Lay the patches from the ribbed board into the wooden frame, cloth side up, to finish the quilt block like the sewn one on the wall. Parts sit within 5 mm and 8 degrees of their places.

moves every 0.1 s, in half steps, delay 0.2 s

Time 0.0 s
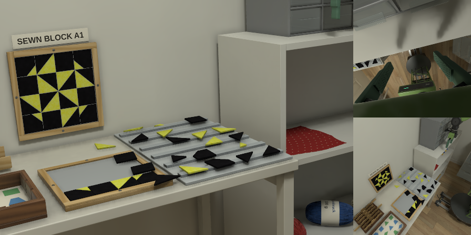C515 R615533605500600500589500546104e652395526

hold
B499500504
B497500514
B494500528
B492500541
B489500552
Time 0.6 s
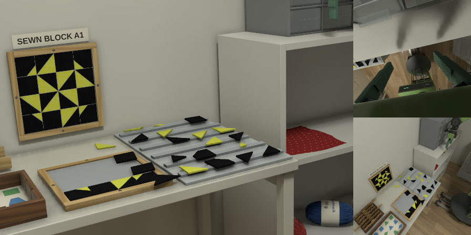C515 R612533604500600500588500548104e651395525

B487501561
B486502568
B486503572
B486503573
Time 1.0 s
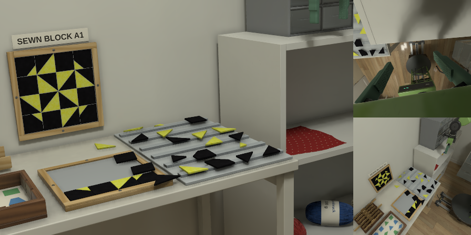C515 R592533585500600500578500563104e645395516

B487503572
B488505567
B490505560
B492504551
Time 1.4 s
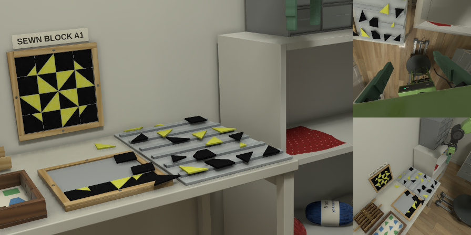C515 R570533557501600500562500579104e637395501

B494503540
B496502528
B498501514
hold
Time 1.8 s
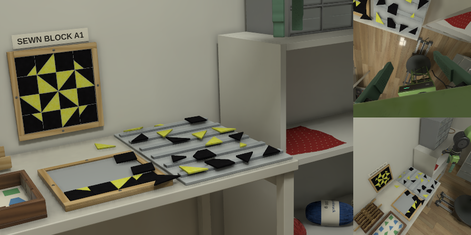C515 R559533537501600500551499586104e633395489

hold
hold
hold
R497502499500502500460
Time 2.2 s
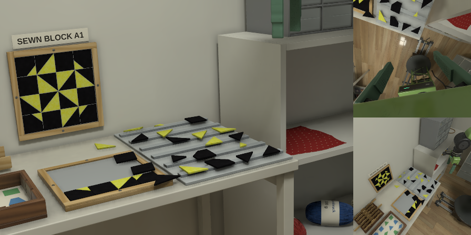C515 R558533534500600500549500587104e632395487

R493506499500506500460
R483514497500514500460
R472522493500522500460
R457536487501534502464
R445546486501544502500
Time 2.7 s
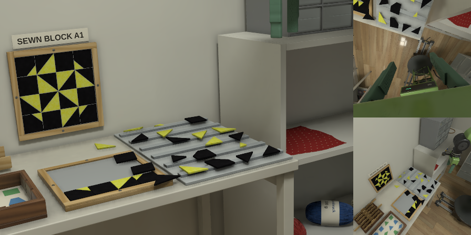C515 R557534533500600500552500586085e630396488

R438554485503550501500
R434560482503554501500
R432562481501556502500
R433562483499556503500
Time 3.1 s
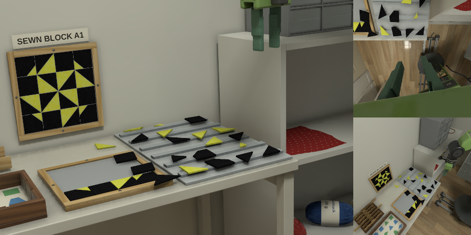C515 R545545530500600501577499564042e618400491

R433560483502556504500
R433558483502556504500
R432558481500556504500
R433558483500556504500
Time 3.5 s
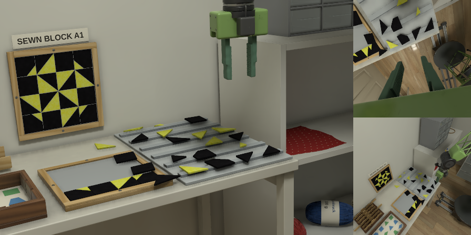C515 R530558526500600502597500525042e600408494

R432556481502556504500
R433556483502556504500
R433554483500556504500
R433556483500556504500
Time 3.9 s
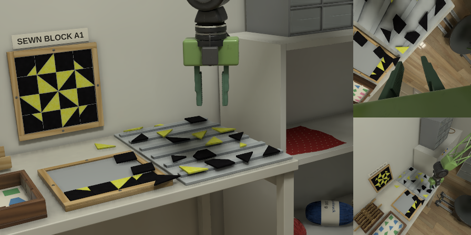C515 R515571522499600504598502482042e583417495

R434556482500554504500
R434556482500552504500
R445554486500546504500
R455554488501536502500
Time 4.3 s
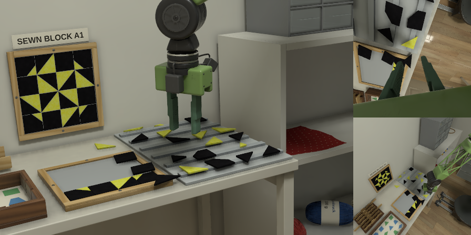C515 R500584518498600505582504443042e568428495

R470550492501524502500
R482546495499516503500
R493534499
R498524501
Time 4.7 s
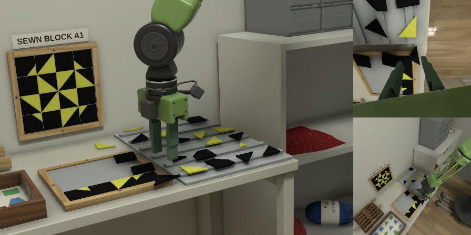C515 R490594516498600506564506424042e556438494

R500514500
hold
hold
hold
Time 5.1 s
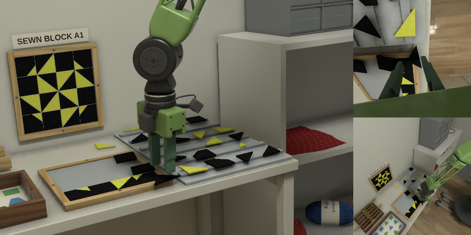C515 R488601515497600505560506421042e552442495

hold
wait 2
R499508498
R499514498
R499518498
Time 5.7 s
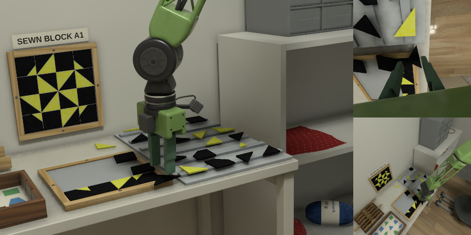C515 R488602515497600505561506421042e552442495

R501516497
R499516498
R500512500
R500508500
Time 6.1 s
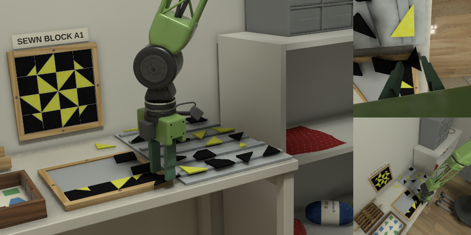C515 R488605515497600505561506421042e550444496

R500504500
hold
R500502500500500500488
hold
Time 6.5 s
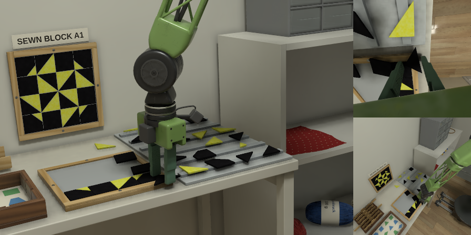C515 R488607515497600505561506421042e549445496

hold
hold
hold
R500500500500500500495
hold
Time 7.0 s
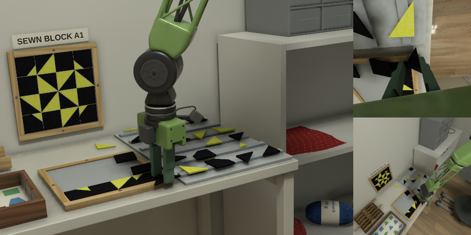C515 R488607515497600505560506421034e549445496

hold
R500488500
R500478500
R500474500500498500500
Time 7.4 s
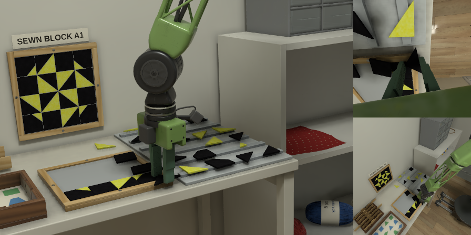C515 R488607515497600505560506421034e549445496

R496478500502496499500
R493484499502490499500
R486492498499482498500
R479498498499476498500
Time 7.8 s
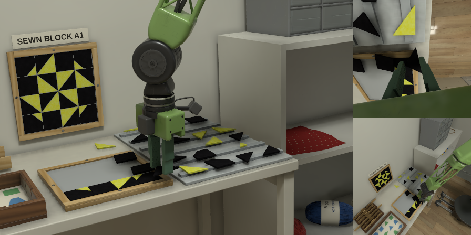C515 R488602515497600506563506422034e551442495

R476500496499470498500
R473500495499466498500
R470500496502464499500
R472500497502464499500
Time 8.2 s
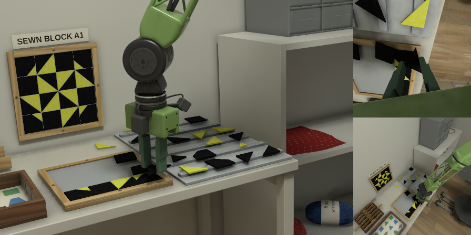C515 R484601514498600505575505434034e550444494

R472500497499464498500
R471502498499462498500
R470502496499462498500
R472498496499464498500
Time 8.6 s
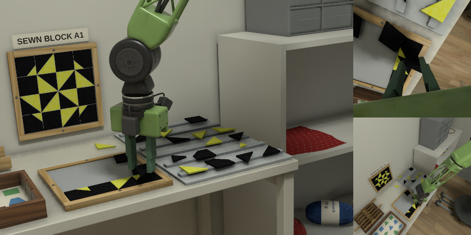C515 R477601513498600504592504461034e548446494

R470498496500464500500
R472502496502464499500
R472502496501464497500
R472500496499464498500
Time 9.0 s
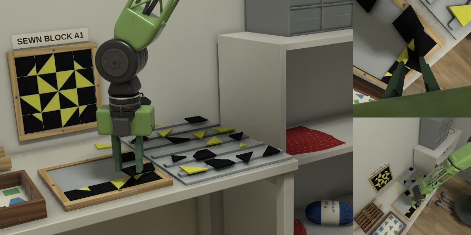C515 R470601512498600503599503488034e545449493

R472498496499464498500
R472500496500462500500
R470502496500462500500
R472500496499464498500
